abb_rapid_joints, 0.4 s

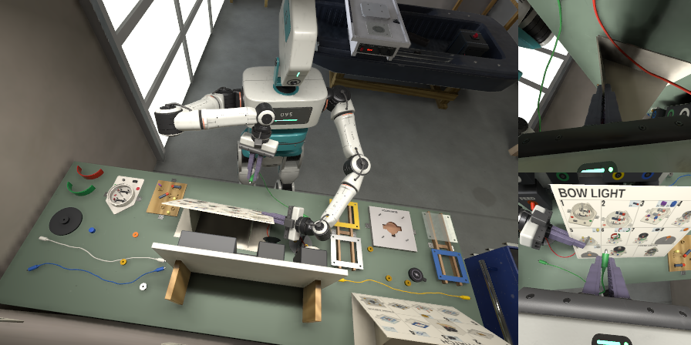R joints 120 37 -87 130 -77 100 116, 358 -148 272, 34 -15 -93, -41 -91 0, 13. L joints 73 10 -87 51 -42 78 120, 450 -95 93, -49 -72 -49, 84 -23 -50, 3. Torso joints 402. Base. Camera 862 -223 1112, -52 10 -85, 10 99 6
T_ROB_R: MoveAbsJ [120.1,36.6,-86.9,129.6,-77.3,100.5,116.3], vmax, fine, tool0;
T_ROB_R: g_MoveTo 13.3;
T_ROB_L: MoveAbsJ [73.1,9.7,-86.8,51.3,-41.6,78.1,120.1], vmax, fine, tool0;
T_ROB_L: g_MoveTo 2.7;
Set_torso [402.3];
Set_base [0.0,0.0,0.0];

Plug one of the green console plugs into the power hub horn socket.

T_ROB_R: MoveAbsJ [120.1,36.7,-86.8,129.7,-77.3,100.5,116.3], vmax, fine, tool0;
T_ROB_R: g_MoveTo 0.0;
T_ROB_L: MoveAbsJ [72.7,13.3,-87.2,58.6,-42.1,74.9,122.5], vmax, fine, tool0;
T_ROB_L: g_MoveTo 0.0;
Set_base [0.2,0.0,0.0];
